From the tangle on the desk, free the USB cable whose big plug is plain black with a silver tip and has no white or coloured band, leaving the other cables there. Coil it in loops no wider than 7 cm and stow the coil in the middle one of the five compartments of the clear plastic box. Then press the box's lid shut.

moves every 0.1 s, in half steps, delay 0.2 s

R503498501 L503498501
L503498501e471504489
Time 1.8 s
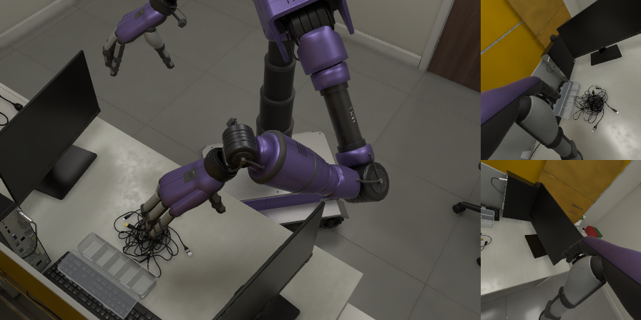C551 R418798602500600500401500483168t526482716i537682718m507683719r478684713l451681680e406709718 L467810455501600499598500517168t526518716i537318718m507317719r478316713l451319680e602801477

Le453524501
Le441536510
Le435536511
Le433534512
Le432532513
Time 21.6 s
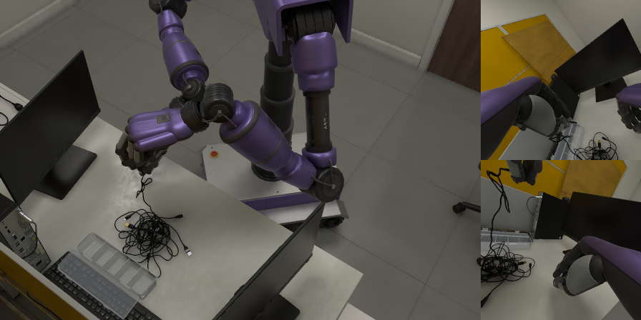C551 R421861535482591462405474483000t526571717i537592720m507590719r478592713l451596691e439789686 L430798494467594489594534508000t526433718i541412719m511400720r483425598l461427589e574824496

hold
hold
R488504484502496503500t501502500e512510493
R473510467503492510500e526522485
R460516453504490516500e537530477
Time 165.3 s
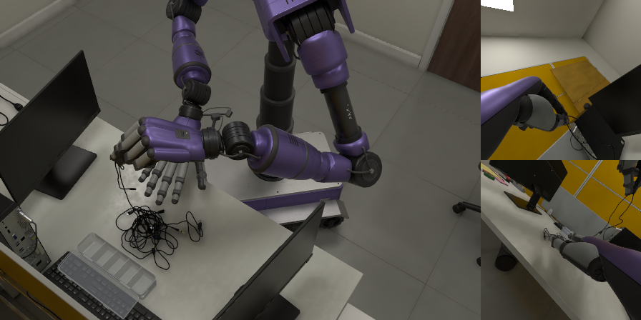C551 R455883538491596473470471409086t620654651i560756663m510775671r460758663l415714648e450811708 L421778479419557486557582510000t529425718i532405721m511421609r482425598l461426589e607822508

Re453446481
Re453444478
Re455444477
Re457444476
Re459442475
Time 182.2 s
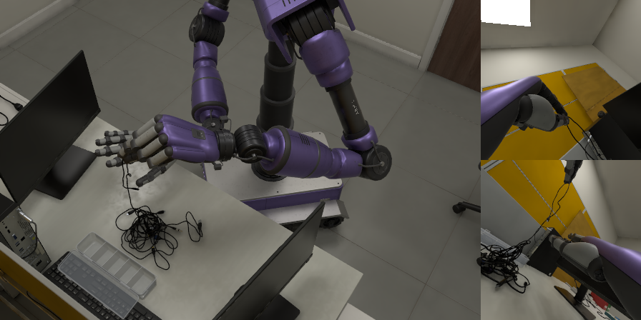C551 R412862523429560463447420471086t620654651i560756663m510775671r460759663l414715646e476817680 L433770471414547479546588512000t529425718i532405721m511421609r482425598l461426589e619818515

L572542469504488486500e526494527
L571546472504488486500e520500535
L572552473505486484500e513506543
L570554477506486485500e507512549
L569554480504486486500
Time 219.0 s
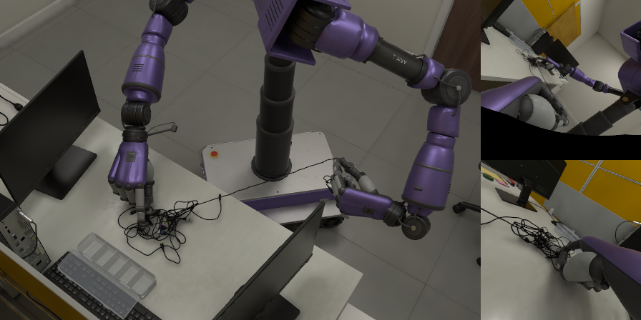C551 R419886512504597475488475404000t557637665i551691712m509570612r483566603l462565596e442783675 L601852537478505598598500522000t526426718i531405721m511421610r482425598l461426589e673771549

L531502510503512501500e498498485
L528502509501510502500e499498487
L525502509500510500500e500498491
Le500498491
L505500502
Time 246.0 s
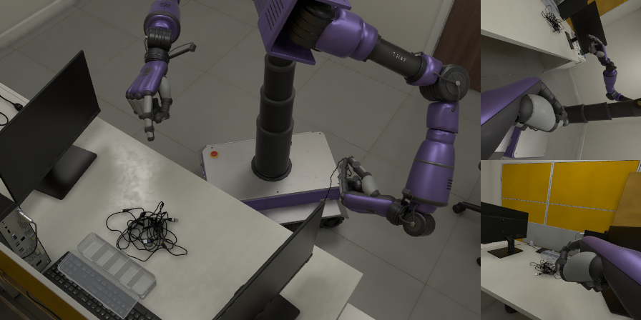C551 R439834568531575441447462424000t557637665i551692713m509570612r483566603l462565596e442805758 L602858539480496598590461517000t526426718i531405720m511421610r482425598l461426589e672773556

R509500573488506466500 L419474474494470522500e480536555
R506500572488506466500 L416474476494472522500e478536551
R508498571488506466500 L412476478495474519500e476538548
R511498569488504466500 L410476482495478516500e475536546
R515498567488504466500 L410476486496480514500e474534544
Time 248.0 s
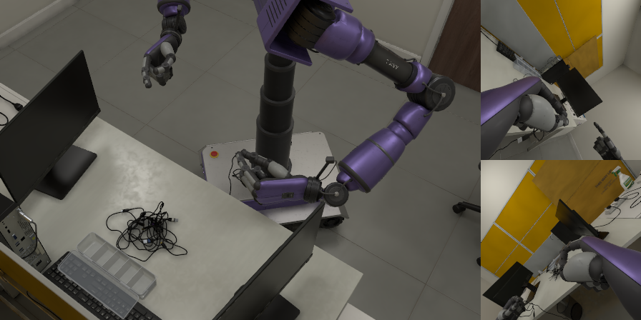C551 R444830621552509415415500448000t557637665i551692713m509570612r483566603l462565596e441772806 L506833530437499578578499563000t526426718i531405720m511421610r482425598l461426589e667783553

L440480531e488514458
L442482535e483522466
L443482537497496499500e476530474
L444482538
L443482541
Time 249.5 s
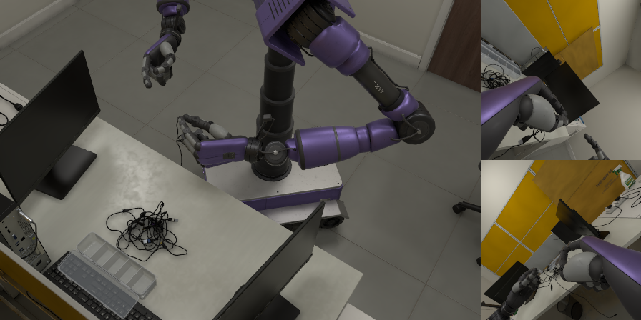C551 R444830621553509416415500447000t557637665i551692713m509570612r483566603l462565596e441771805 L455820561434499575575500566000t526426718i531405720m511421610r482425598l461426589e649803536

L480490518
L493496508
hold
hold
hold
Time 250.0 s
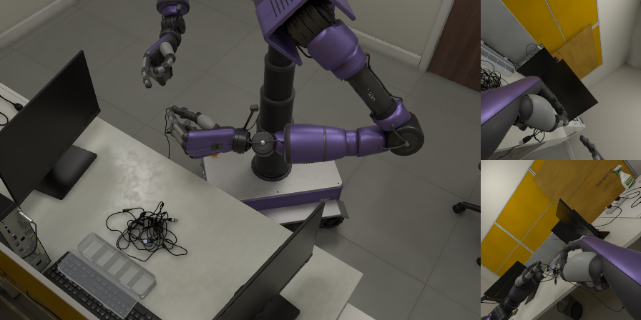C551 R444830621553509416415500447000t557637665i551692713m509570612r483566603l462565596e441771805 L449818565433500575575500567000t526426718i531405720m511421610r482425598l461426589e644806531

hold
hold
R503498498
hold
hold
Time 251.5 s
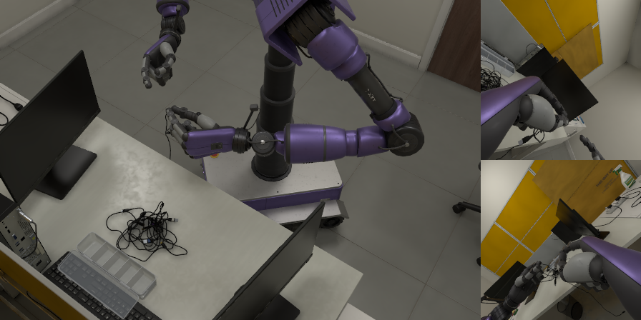C551 R444830621553509416415500447000t554604699i547689715m509569651r483566604l462566596e441771805 L449818565433500575575500567000t526426718i531405720m511421610r482425598l461426589e644806531

R503498501t483439499i498496502m502568523r500501505l501500503
Rt491470494m501527502r500501503l501500503
Rt494482495m500519498r500501503
Ri500501500m500515499l501501502
Rr500501502l500501502
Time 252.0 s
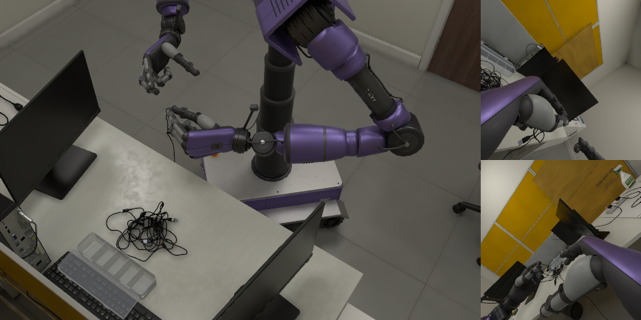C551 R444830621553509416415500447160t528489719i542681719m511669720r483568612l463567602e441771805 L449818565433500575575500567000t526426718i531405720m511421610r482425598l461426589e644806531

Rr500502502
Rl500501501
hold
hold
hold
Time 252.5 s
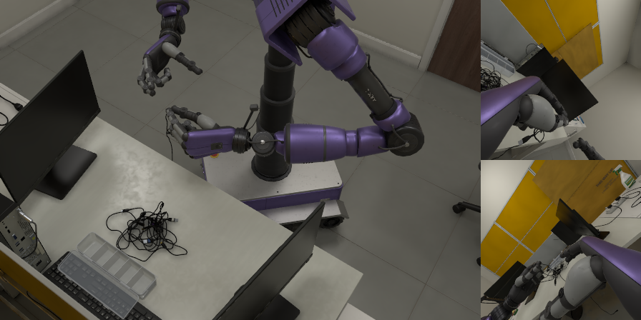C551 R444830621553509416415500447168t526481716i542683718m511683719r483570615l463568604e441771805 L449818565433500575575500567000t526426718i531405720m511421610r482425598l461426589e644806531

hold
hold
hold
hold
hold
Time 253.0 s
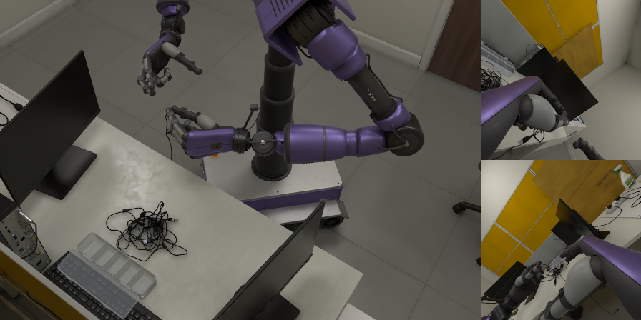C551 R444830621553509416415500447168t526481716i542683718m511683719r483570615l463568604e441771805 L449818565433500575575500567000t526426718i531405720m511421610r482425598l461426589e644806531

hold
hold
hold
hold
hold
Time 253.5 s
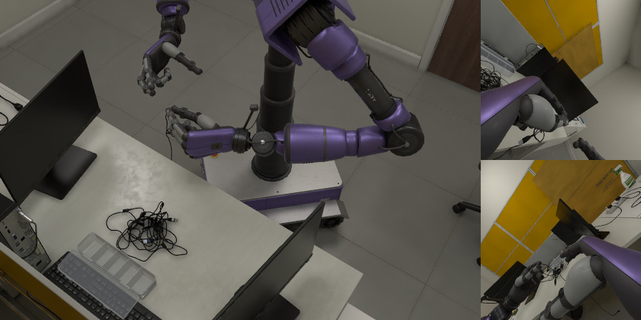C551 R444830621553509416415500447168t526481716i542683718m511683719r483570615l463568604e441771805 L449818565433500575575500567000t526426718i531405720m511421610r482425598l461426589e644806531

hold
hold
hold
hold
hold
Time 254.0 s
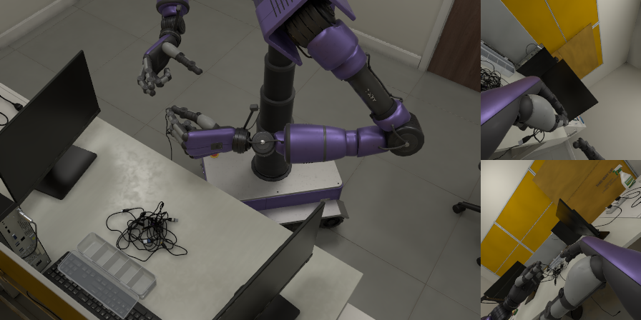C551 R444830621553509416415500447168t526481716i542683718m511683719r483570615l463568604e441771805 L449818565433500575575500567000t526426718i531405720m511421610r482425598l461426589e644806531

hold
hold
hold
hold
hold
hold
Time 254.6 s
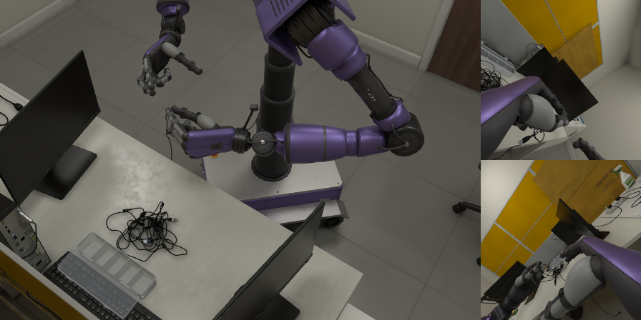C551 R444830621553509416415500447168t526481716i542683718m511683719r483570615l463568604e441771805 L449818565433500575575500567000t526426718i531405720m511421610r482425598l461426589e644806531

hold
hold
hold
hold
hold
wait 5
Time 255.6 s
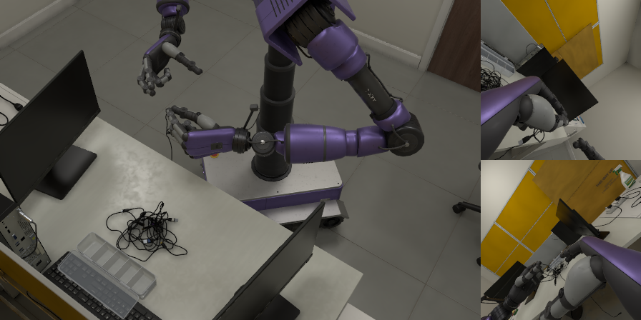C551 R444830621553509416415500447168t526481716i542683718m511683719r483570615l463568604e441771805 L449818565433500575575500567000t526426718i531405720m511421610r482425598l461426589e644806531

hold
hold
hold
hold
hold
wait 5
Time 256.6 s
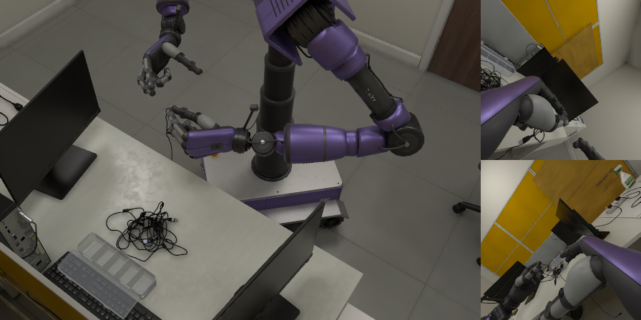C551 R444830621553509416415500447168t526481716i542683718m511683719r483570615l463568604e441771805 L449818565433500575575500567000t526426718i531405720m511421610r482425598l461426589e644806531

hold
hold
hold
hold
hold
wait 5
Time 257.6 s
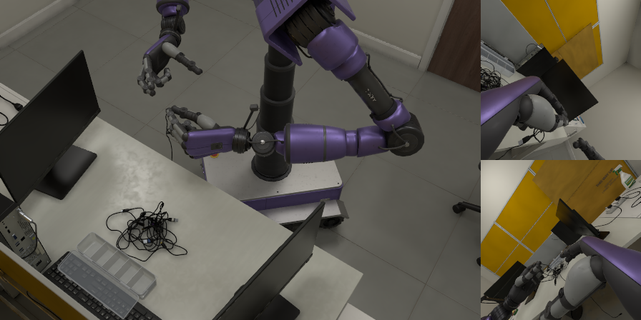C551 R444830621553509416415500447168t526481716i542683718m511683719r483570615l463568604e441771805 L449818565433500575575500567000t526426718i531405720m511421610r482425598l461426589e644806531

hold
hold
hold
hold
hold
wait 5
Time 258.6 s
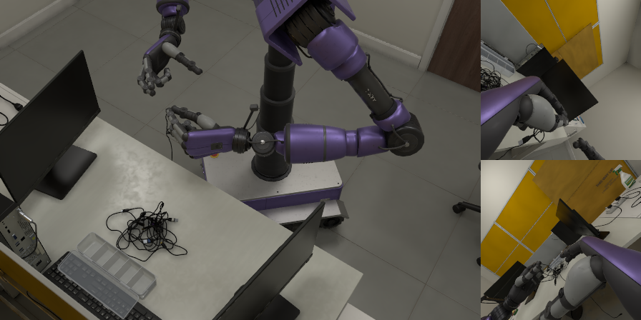C551 R444830621553509416415500447168t526481716i542683718m511683719r483570615l463568604e441771805 L449818565433500575575500567000t526426718i531405720m511421610r482425598l461426589e644806531

hold
hold
hold
hold
hold
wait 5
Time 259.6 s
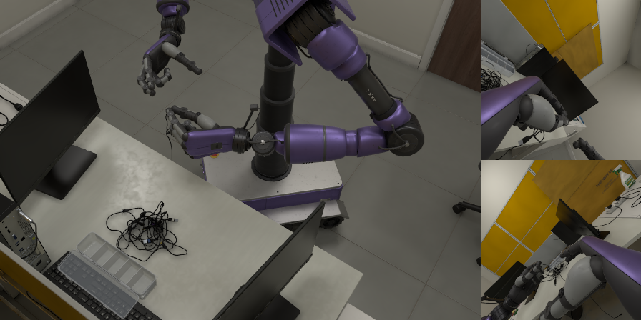C551 R444830621553509416415500447168t526481716i542683718m511683719r483570615l463568604e441771805 L449818565433500575575500567000t526426718i531405720m511421610r482425598l461426589e644806531

hold
hold
hold
hold
hold
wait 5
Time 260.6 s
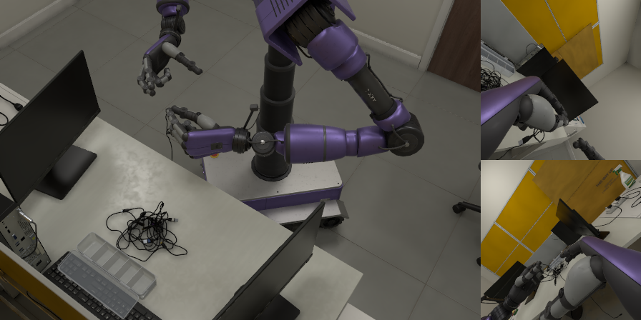C551 R444830621553509416415500447168t526481716i542683718m511683719r483570615l463568604e441771805 L449818565433500575575500567000t526426718i531405720m511421610r482425598l461426589e644806531

hold
hold
hold
hold
hold
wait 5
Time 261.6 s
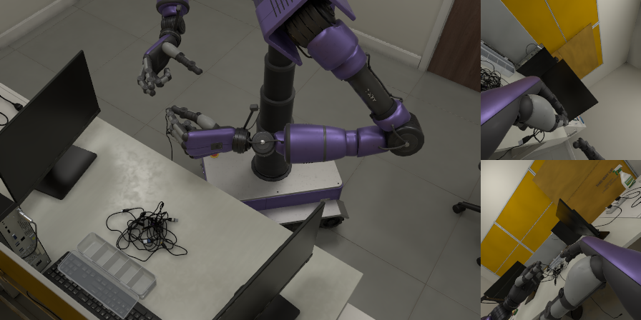C551 R444830621553509416415500447168t526481716i542683718m511683719r483570615l463568604e441771805 L449818565433500575575500567000t526426718i531405720m511421610r482425598l461426589e644806531

hold
hold
hold
hold
hold
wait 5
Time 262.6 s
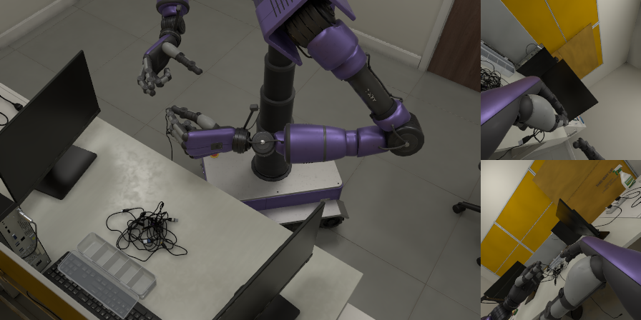C551 R444830621553509416415500447168t526481716i542683718m511683719r483570615l463568604e441771805 L449818565433500575575500567000t526426718i531405720m511421610r482425598l461426589e644806531

hold
hold
hold
hold
hold
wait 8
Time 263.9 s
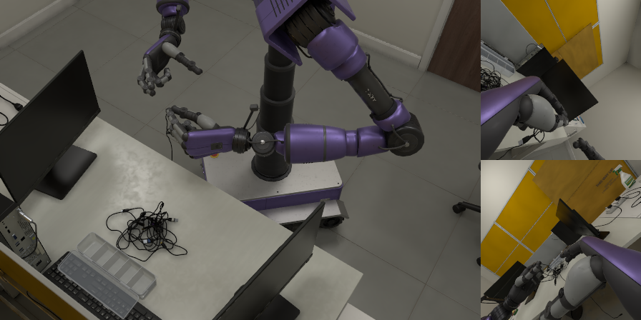C551 R444830621553509416415500447168t526481716i542683718m511683719r483570615l463568604e441771805 L449818565433500575575500567000t526426718i531405720m511421610r482425598l461426589e644806531

hold
hold
hold
hold
hold
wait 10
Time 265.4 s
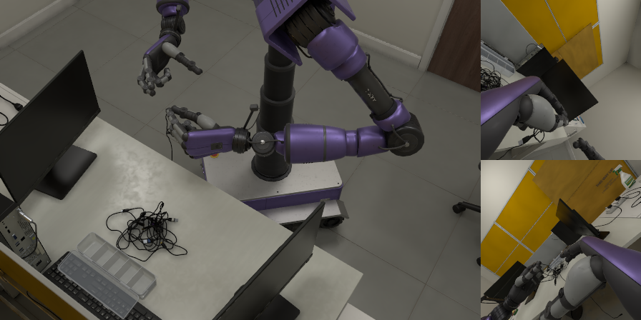C551 R444830621553509416415500447168t526481716i542683718m511683719r483570615l463568604e441771805 L449818565433500575575500567000t526426718i531405720m511421610r482425598l461426589e644806531

hold
hold
hold
hold
hold
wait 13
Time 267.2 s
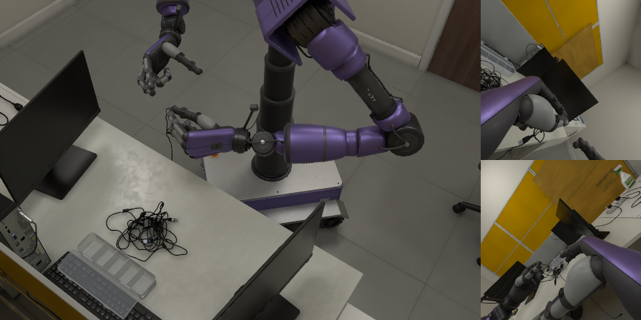C551 R444830621553509416415500447168t526481716i542683718m511683719r483570615l463568604e441771805 L449818565433500575575500567000t526426718i531405720m511421610r482425598l461426589e644806531

hold
hold
hold
hold
hold
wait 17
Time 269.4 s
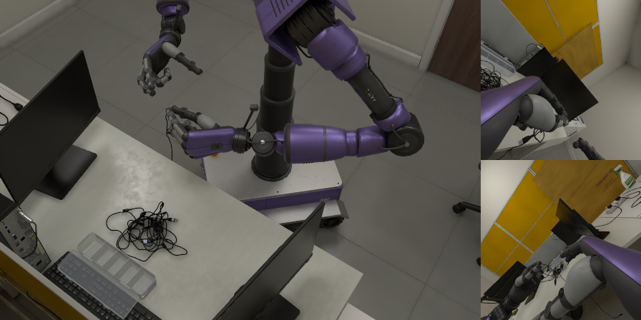C551 R444830621553509416415500447168t526481716i542683718m511683719r483570615l463568604e441771805 L449818565433500575575500567000t526426718i531405720m511421610r482425598l461426589e644806531

hold
hold
hold
hold
hold
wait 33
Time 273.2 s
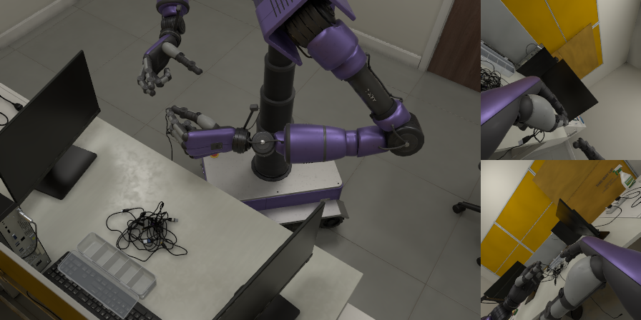C551 R444830621553509416415500447168t526481716i542683718m511683719r483570615l463568604e441771805 L449818565433500575575500567000t526426718i531405720m511421610r482425598l461426589e644806531

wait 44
R504496500 L503498501
R504490500e498498492 L503492501e476502465
R502480499e508498498 L503480501e475490459
R502468499e510488497 L503468501e475478455
R503460501e508476498 L503460501e475470455
R503450501e508470498 L503452501e475464455
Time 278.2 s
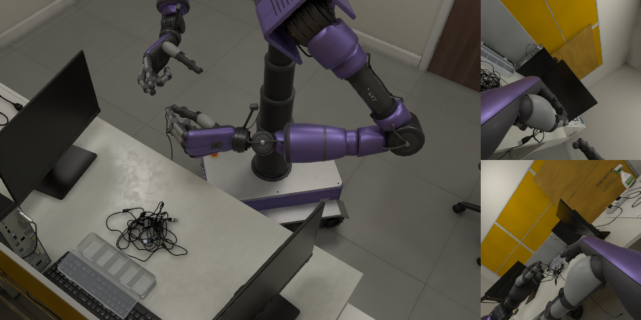C551 R444826621553509416415500447168t526481716i542683718m511683719r483570615l463568604e444771807 L449814565433500574574500567000t526426718i531405720m511421610r482425598l461426589e644802528

R503444501e506464499 L505444502e475462455
R503448501e502464495 L505450502e475466464
R503456501e498462492 L503456501e475472472
R503460501e494462490 L503458501e474474478
R504458500e493460488 L503456501e474474478
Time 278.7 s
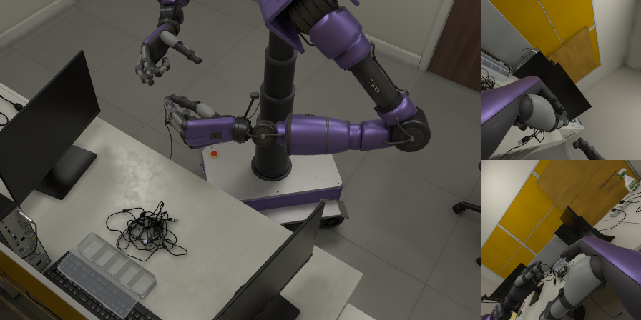C551 R444813621553509416415500447168t526481716i542683718m511683719r483570615l463568604e449762809 L449802565433500575575500567000t526426718i531405720m511421610r482425598l461426589e644788523

R504454500e490458487 L503456501e473474476
R504458500e489458488 L503458501e472476479
R504460500e489460488 L503458501e473476481
R503460501e488460486 L503460501e473476481
R502458499e488458486 L503460501e473476481
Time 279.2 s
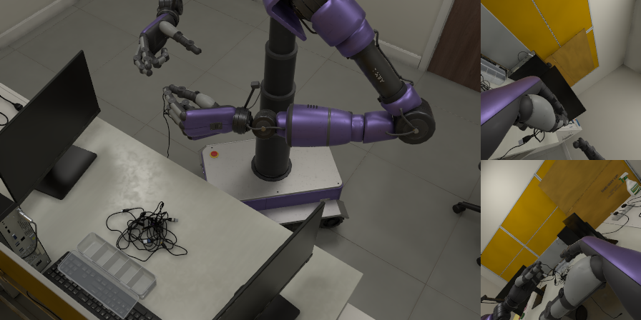C551 R444802621553509416415500447168t526481716i542683718m511683719r483570615l463568604e451753810 L449790565433500575575500567000t526426718i531405720m511421610r482425598l461426589e644777521

R503458498e486456487 L504460500e474476482
R504458500e486458487 L503460501e474476482
R504458500e488456486 L503458501e473476481
R504458500e488456486 L503458501e472476483
R504456500e486456487 L503456501e474474482
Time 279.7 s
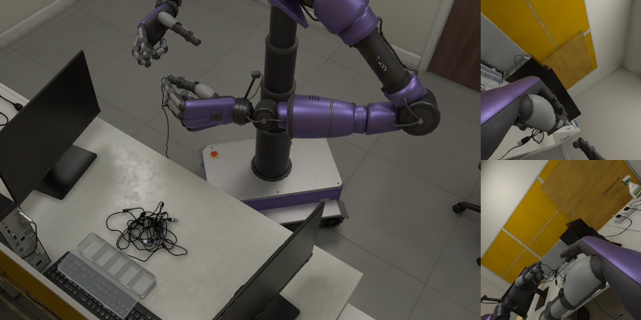C551 R444792621553509416415500447168t526481716i542683718m511683719r483570615l463568604e452743810 L449781565433500575575500567000t526426718i531405720m511421610r482425598l461426589e643765520

R503458501e486456487 L504458500e472476483
R503462501e485458485 L505462502e472478483
R504470500e486462483 L504470503e471480484
R503480498e486472483 L503482501e469492485
Le472508486
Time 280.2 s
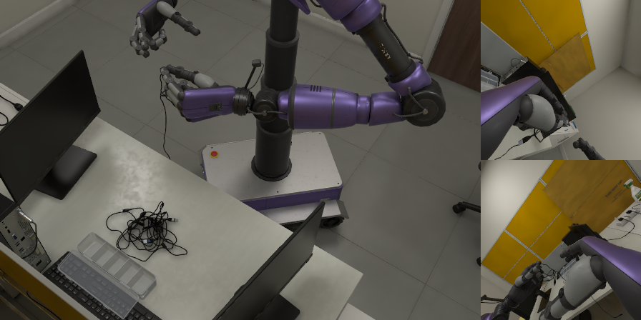C551 R444781621553509416415500447168t526481716i542683718m511683719r483570615l463568604e454734810 L449769565433500575575500567000t526426718i531405720m511421610r482425598l461426589e643754518

hold
hold
hold
L503496501
hold
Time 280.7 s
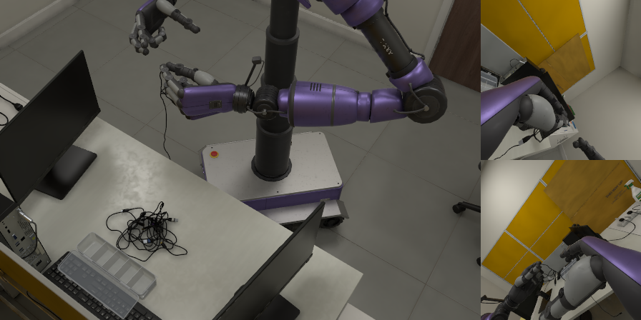C551 R444780621553509416415500447168t526481716i542683718m511683719r483570615l463568604e454733810 L449769565433500575575500567000t526426718i531405720m511421610r482425598l461426589e643752517

hold
hold
hold
hold
R504498500
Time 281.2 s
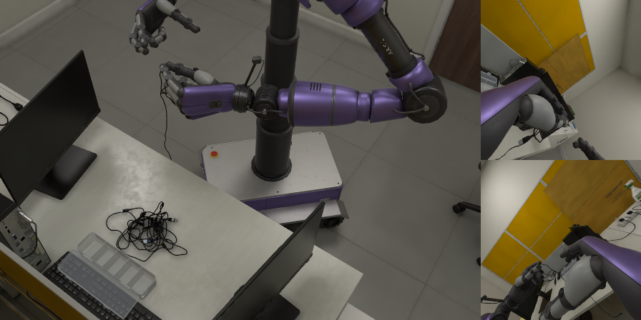C551 R444780621553509416415500447168t526481716i542683718m511683719r483570615l463568604e454733810 L449768565433500575575500567000t526426718i531405720m511421610r482425598l461426589e643752517

hold
hold
hold
hold
hold
